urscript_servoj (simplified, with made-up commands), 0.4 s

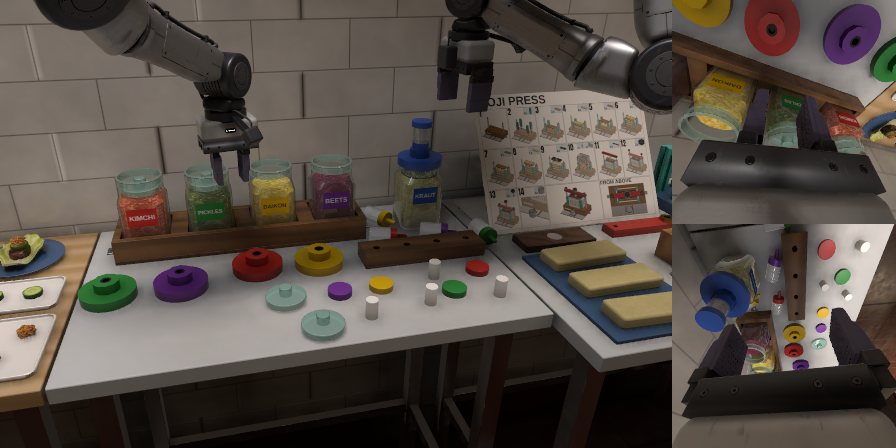R joints -28 -1 -38 137 -18 -114 -53, 160 -60 299, -1 1 -100, -98 17 1, 94. L joints 12 62 -61 112 42 -65 47, 289 341 182, 0 0 -100, 9 100 0, 34. Torso joints 652. Base. Camera -581 598 515, 79 -43 -44, -47 -88 0
right: servoj([-0.4810, -0.0173, -0.6633, 2.3903, -0.3220, -1.9907, -0.9310])
right: rq_move(0)
left: servoj([0.2101, 1.0753, -1.0589, 1.9506, 0.7277, -1.1260, 0.8214])
left: rq_move(163)
set_torso([0.652])
set_base([0.000, 0.000, 0.0000])

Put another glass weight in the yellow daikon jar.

right: servoj([-0.4803, -0.0176, -0.6641, 2.3912, -0.3233, -1.9920, -0.9312])
left: servoj([0.0125, 1.0944, -1.1418, 2.0330, 0.4597, -1.0292, 1.0269])
set_base([0.000, 0.000, 0.0002])
